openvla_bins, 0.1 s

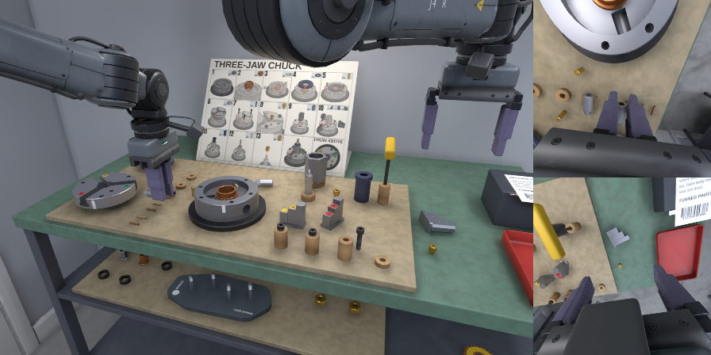R 314 -56 558, 2 90 43, 94 13 -31, 94. L -214 29 708, 2 90 43, -32 42 -85, 17. Base. Camera 382, -2 -90 -43

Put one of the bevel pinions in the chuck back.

128 128 128 128 128 128 255 141 122 119 128 135 131 0 128 128 128
